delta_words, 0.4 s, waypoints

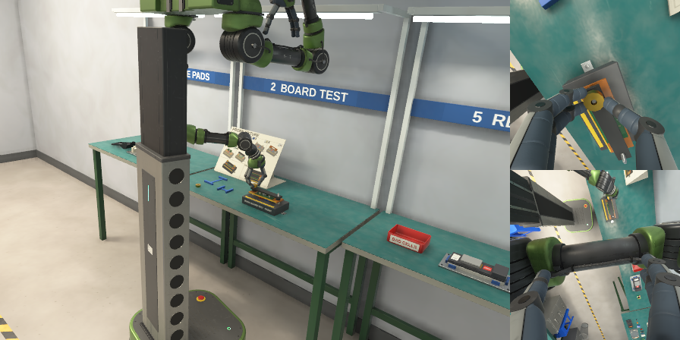R 95 -48 1479, 0 100 0, 79 0 62, 126, tips 0 -75 146, 12 74 147, -12 74 147. L 43 672 1775, 0 100 0, 93 0 36, 21, tips 0 20 145, 12 -20 146, -12 -17 146. Base. Camera 1572, 2 32 95, 100 -6 0

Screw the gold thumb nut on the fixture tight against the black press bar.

R right 0 L left 1 up 1 away 1 ccw 43 open 8t500504500i500496500m500495500 B500500500
